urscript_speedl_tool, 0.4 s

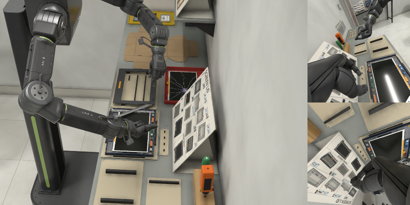R 15 1120 1204, 91 -6 42, -11 92 37, 0, tips 13 36 104, 14 46 105, 6 38 52, -8 36 47, -18 35 43. L 9 1085 1478, -29 96 -5, -30 -4 95, 14, tips 13 -21 104, 13 -58 105, 5 -37 62, -8 -34 56, -18 -33 50. Base. Camera 1340, 1 64 77, 100 -2 0

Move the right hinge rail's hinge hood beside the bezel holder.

speedl(in_tool([-0.163, 0.088, 0.057, 0.00, 0.00, 0.00]), a=5) # right
rq_move(255) # right
set_thumb([0.000, 0.000, 0.000]) # right
set_index([0.000, 0.000, 0.000]) # right
set_middle([0.000, 0.000, 0.000]) # right
set_ring([0.000, 0.000, 0.000]) # right
set_little([0.000, 0.000, 0.000]) # right
speedl(in_tool([0.000, 0.000, 0.000, 0.00, 0.00, 0.00]), a=5) # left
rq_move(209) # left
set_thumb([0.000, 0.000, 0.000]) # left
set_index([0.000, 0.000, 0.000]) # left
set_middle([0.000, 0.000, 0.000]) # left
set_ring([0.000, 0.000, 0.000]) # left
set_little([0.000, 0.000, 0.000]) # left
set_base([0.000, 0.000, 0.000])
